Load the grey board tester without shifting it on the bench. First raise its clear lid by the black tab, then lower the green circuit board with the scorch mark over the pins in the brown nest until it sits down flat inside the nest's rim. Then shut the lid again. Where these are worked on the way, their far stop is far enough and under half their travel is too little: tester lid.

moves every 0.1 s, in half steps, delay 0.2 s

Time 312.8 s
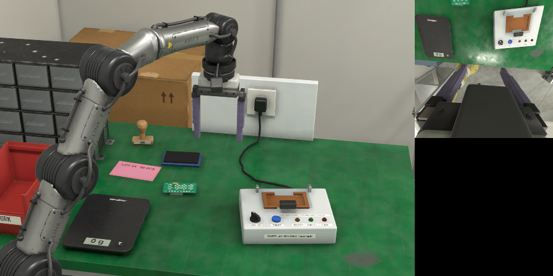C530 R506685573500600500599500483080e458621518

hold
R511510505502498500500
R528528511504498499500
R549550519506496500500
R568568526508492500500
R579580530511490499500
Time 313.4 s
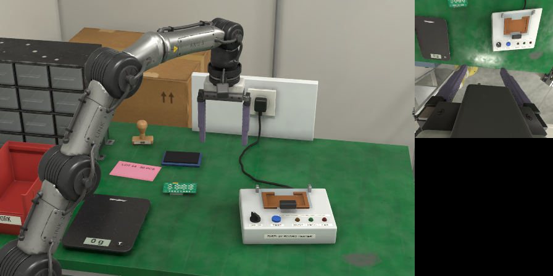C530 R511689575500600502599500485080e460622519

R582582533513490499500
R581584531513490499500
R579586530513490497500
R579586530513490497500
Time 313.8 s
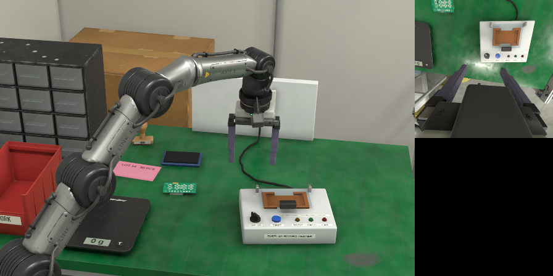C530 R528706582500600510600501492080e473634525

R573584529511492499500
R560576526509492498500
R547566518507494498500
R530548512504498499500
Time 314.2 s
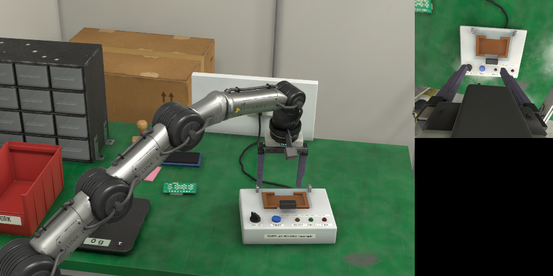C530 R544725588499598518600501499080e487654530

R513528505
R505512503
hold
hold
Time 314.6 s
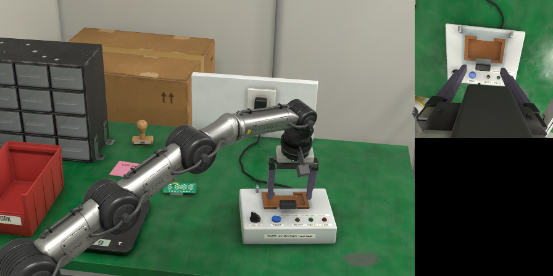C530 R550734590499598520600500501080e493667532

R500500500500500500481
R498508500
R497516497498500500478
R497520497
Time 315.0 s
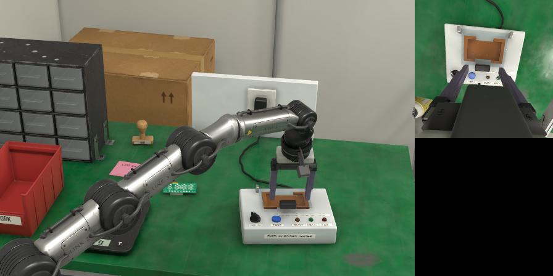C530 R550734590499598520600500501072e493668533

R498522500498500500497
R500516500
R500512500
hold
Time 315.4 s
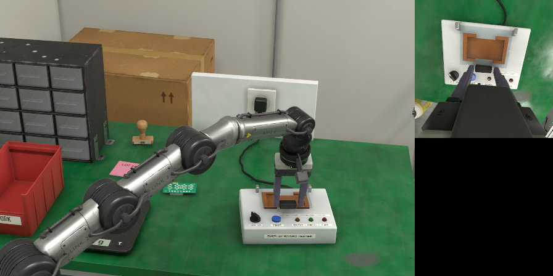C530 R549739590500598519600500501047e493668533

hold
hold
R500500500500500500490
hold
hold
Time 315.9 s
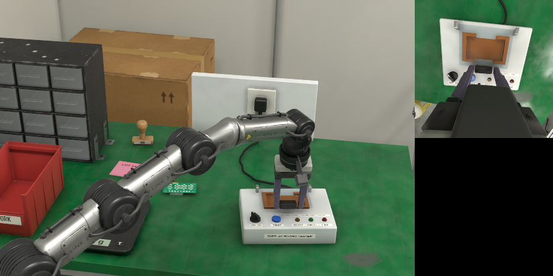C530 R549740590500598519600500501047e493669533

hold
hold
R502500500500500500496
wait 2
R501492502504500499500
R501482504506500500500
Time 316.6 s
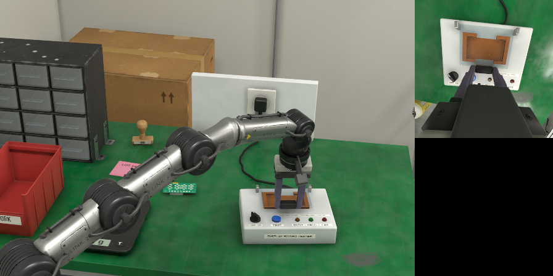C530 R549740590499598519600500501040e493669533

R501464511513500499500
R501454519518500501507
R500444533525500500500
R501442544527500499500
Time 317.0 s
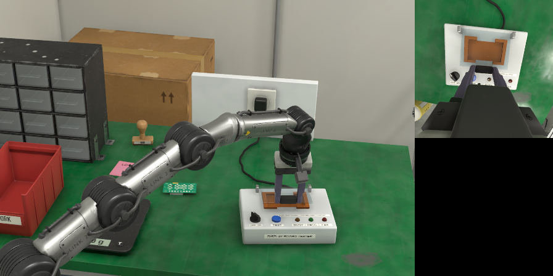C530 R549735591500597525600500501040e492665532

R500446558529500499505
R501456568531500502500
R500470574531500502500
R500482574531500500500
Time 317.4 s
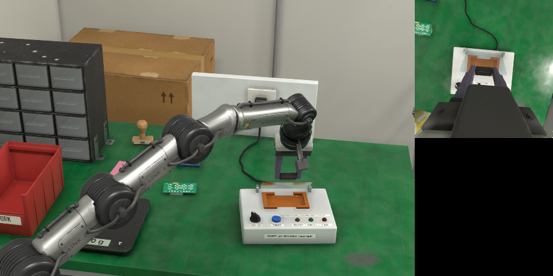C530 R549725599500591541600500501040e491660530

R500496564525500500500
R500504556521500499500
R500510539516500500500
R501512527510500501500
